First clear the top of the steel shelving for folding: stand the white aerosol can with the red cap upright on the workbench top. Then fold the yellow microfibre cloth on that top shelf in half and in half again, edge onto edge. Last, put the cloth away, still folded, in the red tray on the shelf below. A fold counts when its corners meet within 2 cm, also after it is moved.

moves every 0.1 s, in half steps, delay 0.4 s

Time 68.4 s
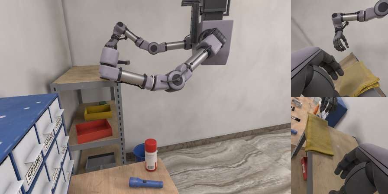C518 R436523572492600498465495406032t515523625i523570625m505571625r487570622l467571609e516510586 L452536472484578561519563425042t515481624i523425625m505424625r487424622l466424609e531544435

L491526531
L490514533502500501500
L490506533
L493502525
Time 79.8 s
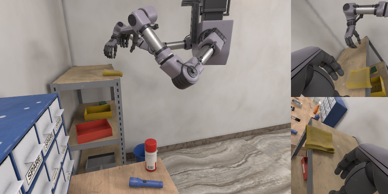C518 R436523572492600498465495406032t515523625i523570625m505571625r487570622l467571609e516510586 L476505478473590533558543430041t515481624i523425625m505425625r487426622l466425609e541534417

R502502528496516505500t500499500i500501500m500501500r500502500l500501500
R505508547493528508500t500495500i500504500m500504500r500505500l499504500
R509512561490538512500t500493500i501507500m500507500r499507500l499506500
R518518568489542518500t500490500i501510500m500510500r499509500l498507500
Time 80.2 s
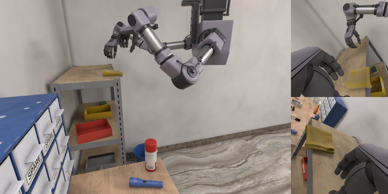C518 R436523572492600497464495407032t515523625i523570625m505571625r487571622l467571609e516510586 L476505478473590533558543430041t515481624i523425625m505425625r487426622l466425609e541534417

R525522566487544523500t500492500i501508500m500508500r499507500l499506500
R532526561488544528500l499505500
R536526556489542532500
R537524546488538534500
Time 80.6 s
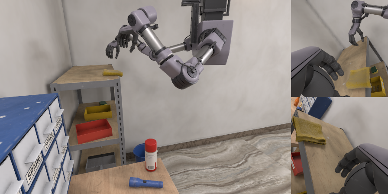C518 R437525583483598495445486418044t515517625i523576625m505577625r487577622l466577609e519522591 L476505478473590533558543430041t515481624i523425625m505425625r487426622l466425609e541534417

R540526541487534536500
R543526540485534537500
R544526536482534539500
R546528534481532538500
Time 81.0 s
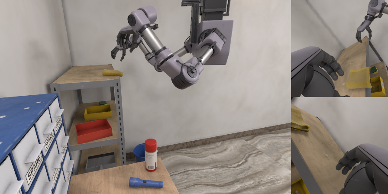C518 R443530596460592495427465441056t515511625i524583625m505583625r486582622l464583609e531546597 L476505478473591533558543430041t515481624i523425625m505425625r487426622l466425609e541534417

R547534532477528537500
R549538533473524536500
R547540531470522533500
R536534521476516524500
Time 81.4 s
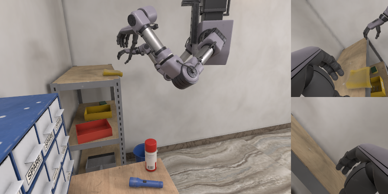C518 R451534604435576498429439466057t515511625i524583625m505583625r486583622l464583609e551567600 L476505478473591533558543430041t515481624i523425625m505425625r487426622l466425609e541534417

R522524511485508516500
R509512505491504508500
R503504503
R500500500500500500500
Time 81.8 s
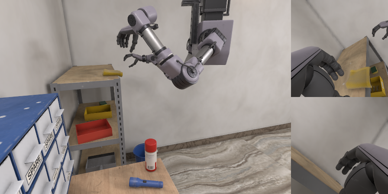C518 R461541610418558497443418492057t515511625i524583625m505583625r486583622l464583609e576579601 L476505478473591533558542430041t515481624i523425625m505425625r487426622l466425609e541534417

hold
B500501501
B497507504
R498500499 B493519511
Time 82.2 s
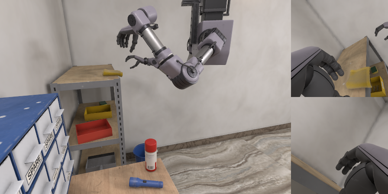C518 R463543611415553496447415498057t515511625i524583625m505583625r486583622l464583609e583581600 L476505478473591533558543430041t515481624i523425625m505425625r487426622l466425609e541534417

B488532520
B484543527
B480552531
B479556533
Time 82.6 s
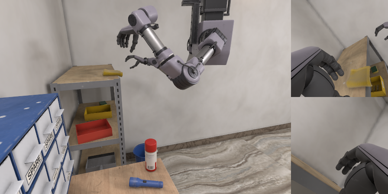C518 R463543609415553496447415497057t515511625i524583625m505583625r486583622l464583609e583581599 L477505475473590533558543431041t515481624i523425625m505425625r487426622l466425609e541534415

B479555534
B480553533
B483545527
B486537522
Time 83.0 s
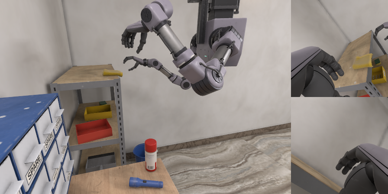C518 R463543576416553489447415493057t515511625i524583625m505583625r486583622l464583609e583581579 L488505444470591530564543436041t515481624i523425625m505425625r487426622l466425609e555534393

B491524515
B496510507
hold
hold
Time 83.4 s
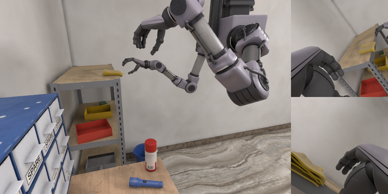C518 R466543540417553481448415488057t515511625i524583625m505583625r486583622l464583609e585581554 L503505411467590528569543442041t515481624i523425625m505425625r487426622l466425609e575534366

hold
hold
hold
R493504496499500502500
